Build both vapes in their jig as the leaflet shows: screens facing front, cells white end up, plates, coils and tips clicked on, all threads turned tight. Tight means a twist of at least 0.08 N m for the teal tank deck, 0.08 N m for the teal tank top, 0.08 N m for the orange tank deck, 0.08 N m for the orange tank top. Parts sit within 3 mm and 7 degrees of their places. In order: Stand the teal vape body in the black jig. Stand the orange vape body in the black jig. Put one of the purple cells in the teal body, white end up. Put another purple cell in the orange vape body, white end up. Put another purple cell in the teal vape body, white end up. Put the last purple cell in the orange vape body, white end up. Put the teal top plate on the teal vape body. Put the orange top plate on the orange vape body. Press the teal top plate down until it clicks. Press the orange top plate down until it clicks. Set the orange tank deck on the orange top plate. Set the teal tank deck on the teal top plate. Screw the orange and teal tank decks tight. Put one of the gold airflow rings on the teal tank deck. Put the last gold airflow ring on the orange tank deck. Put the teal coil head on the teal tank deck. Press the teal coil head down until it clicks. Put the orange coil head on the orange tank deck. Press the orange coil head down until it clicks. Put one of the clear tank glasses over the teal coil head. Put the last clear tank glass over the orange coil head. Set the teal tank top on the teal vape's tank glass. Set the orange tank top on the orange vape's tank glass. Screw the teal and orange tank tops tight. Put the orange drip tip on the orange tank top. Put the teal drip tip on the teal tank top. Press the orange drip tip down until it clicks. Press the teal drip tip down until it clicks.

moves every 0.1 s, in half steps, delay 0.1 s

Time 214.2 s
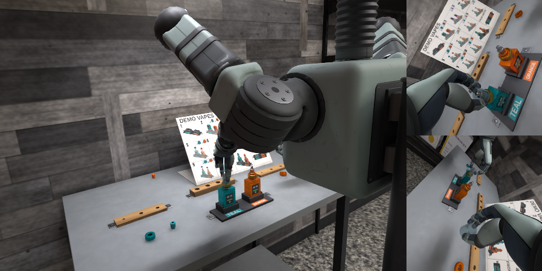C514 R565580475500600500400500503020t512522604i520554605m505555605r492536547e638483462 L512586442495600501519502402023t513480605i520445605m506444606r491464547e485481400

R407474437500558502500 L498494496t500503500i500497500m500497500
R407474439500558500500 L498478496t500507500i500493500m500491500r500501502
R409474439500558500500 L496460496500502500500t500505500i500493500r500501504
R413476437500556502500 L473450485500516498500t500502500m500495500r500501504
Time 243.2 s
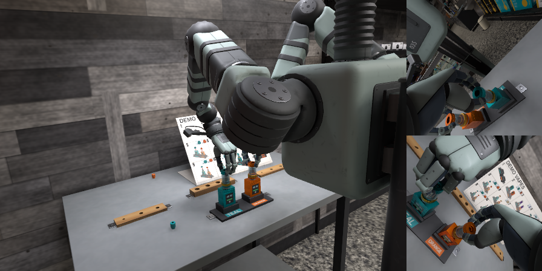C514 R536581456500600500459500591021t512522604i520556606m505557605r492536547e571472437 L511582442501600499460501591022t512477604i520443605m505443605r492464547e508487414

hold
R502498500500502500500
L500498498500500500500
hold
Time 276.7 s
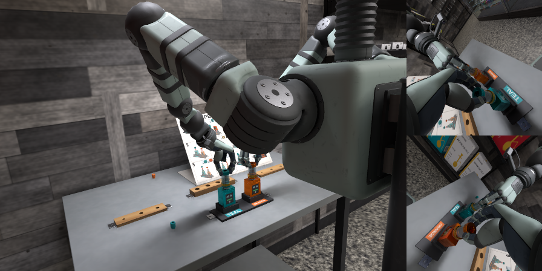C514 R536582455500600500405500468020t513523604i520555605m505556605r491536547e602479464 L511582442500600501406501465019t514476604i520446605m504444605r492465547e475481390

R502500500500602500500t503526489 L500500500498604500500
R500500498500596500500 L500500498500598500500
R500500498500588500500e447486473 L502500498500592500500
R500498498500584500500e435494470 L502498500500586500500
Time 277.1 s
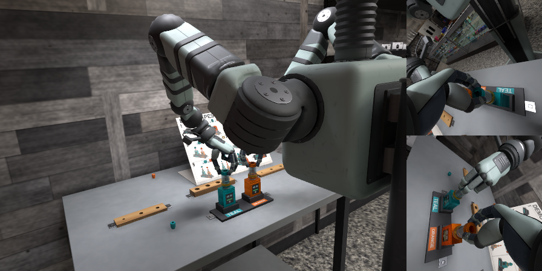C514 R536582455501600500407501536020t513523604i520555605m506556605r491536547e595474458 L511582442501600500406501535019t514476604i520446605m504444605r492465547e486485403

R500498498500580502500 L504498500500580500500
R500498498500580500500 L504498500500580500500
R500498496500580500500 L502498498500580500500
R502498498500580500500e420506432 L502498496500578500500
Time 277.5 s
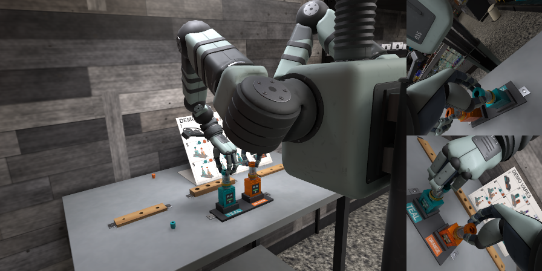C514 R536582456500600500447500585019t508523603i520553605m507557606r491536547e576471443 L511582442501600499448501585018t516476604i520445605m504444605r492465547e501486412

R502498498500558500500t508526490i498489496m498484493 L504498498500556502500t498475489r500499500
hold
Rt513526490m498482492
R504498500500502500500 Lt495475490i498514495
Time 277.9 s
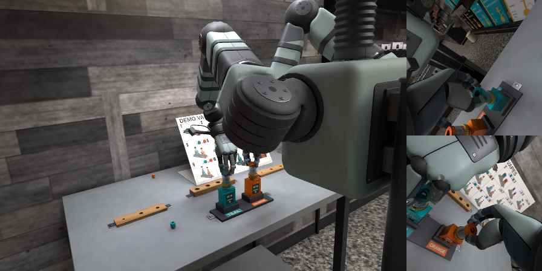C514 R536582456500600500463500593019t506524603i520553605m506558606r491536547e570473437 L511582442500600499464501593018t517476604i520445605m504445605r492464547e510487414

hold
R502498498t511523492i498491497m499485494 Lt497479492i498512496m501511496
Rt503510498i499495499m499496499 Lt498491497i499505498m501505498
Rt496500500i500498500m500503501 Lt501500500i501500500m499500500
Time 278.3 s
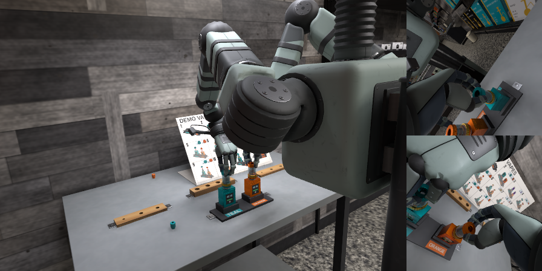C514 R536582456500600500463500593020t510523604i520555605m506555605r491536547e570473437 L511582442500600499463501593019t517476604i519445605m505444605r492464547e510487414

Ri500499500m500503501 Li501500500m499500500
Rt498500499m500503500 Lt499500500i500499500m500499500
Rt499500499i500500499m500502500 L500498498t499500500
Rt500498499i500501499m500503500 Lt499501500i499498500m500497500
Rt501494500i500506499m500506500r500499502 Lt498506500i500494500m500494500r500501502
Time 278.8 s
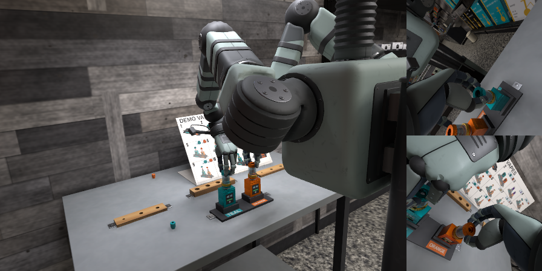C514 R536582456500600500464500593024t507521603i521556605m506559606r491536547e570472437 L511582442500600499463501593023t517478604i520443605m504442605r492464547e510487414

Rt504491501i499511500m500508500r500499504 Lt497510500i500490500m501490500r500501504
Rt504494501m500505500r500499504 Lt497508500i500493500m501493500r500501504
Rt504497501i499504501r500499505 Lt497504500i500497500m501497500r500501505
Rr500499504 Lr500501504
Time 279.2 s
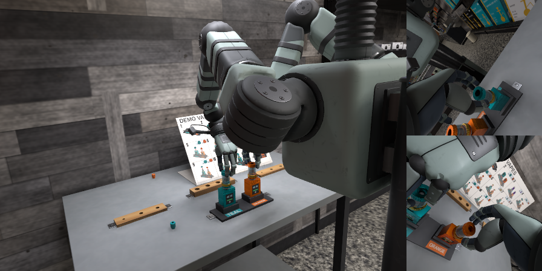C514 R536582456500600500464500593040t510513604i520566605m506566606r491535551e570472437 L511582442500600499463501593040t514487604i520434605m505433605r492465551e510487414

Ri500499500r500499503 Lm500501500r500501503
Rt501500500r500500502 Lm500501500
L502500498r500500501
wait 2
R502500498500482500500e517504525 L500500498502484500500
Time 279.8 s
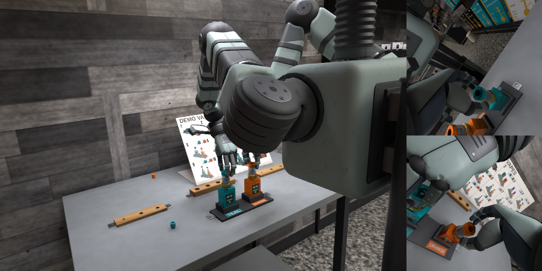C514 R536582456500600500464500593040t512513605i520565605m506566606r491534555e570472437 L511582442500600499463501593040t513487604i520434605m505434605r492466555e510487414

R502500498500464500500 L500500496502464500500
R502500498500452500500 L500500498500450500500
R500500500502448502500 L500498498500448500500
R502500500502466502500 L500498498500466500500
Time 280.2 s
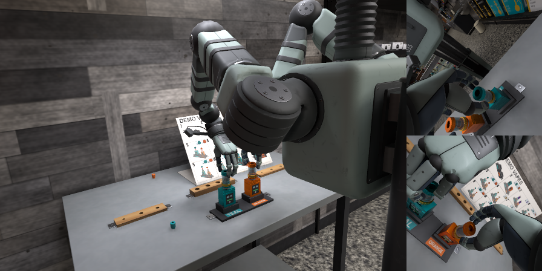C514 R536582456500600500440500580040t512513605i520565605m506566606r491534555e578473447 L511582442500600500440500580040t513487604i520434605m505434605r492466555e500486411

R502498498500486500500
hold
hold
hold
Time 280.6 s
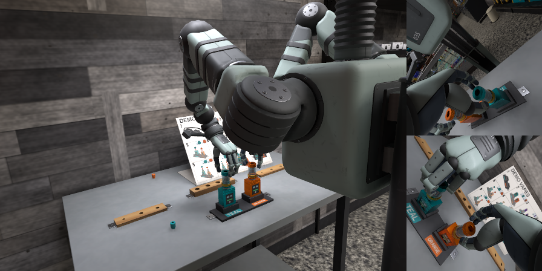C514 R536582456500600500432500573040t512513605i520565605m506566606r491534555e581473449 L511582442500600500432500574040t513487604i520434605m505434605r492466555e498486410

hold
R500500498
R500500498 L500500500
hold
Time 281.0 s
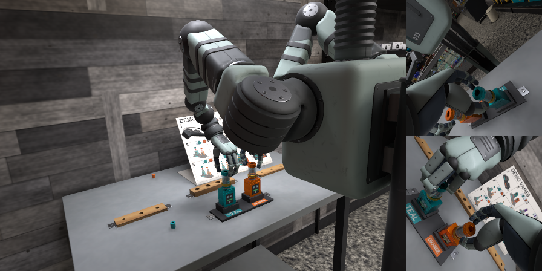C514 R536582456500600500432500573040t512513605i520565605m506566606r491534555e581473449 L511582442500600500432500574040t513487604i520434605m505434605r492466555e498486410

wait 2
Rt500503500i500497500m500496499 Lt500497500i500504500m500503500
Rt500505500i500495500m500494499 Lt500495500i500505500m500505500
Li500505500m500505500
R500498498t500505500i500496500m500495500 Lt500496500i500506500m500505500
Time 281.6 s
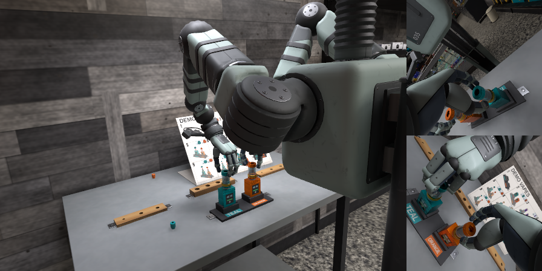C514 R536582456500600500432500573033t512516605i520562605m506562605r491534555e581473449 L511582442500600500432500574033t513484604i520438606m505438605r492466555e498486411

Rt500504500i500496500m500496500 Lt500496500i500506500m500505500
Rt500504500i500496500m500496500 L500498498i500506500m500505500
Rt500504500i500496500m500496500 Lt500496500i500506500m500505500
Rt500505500i500496500m499500500 L500498498t500496500i500506500m501500500
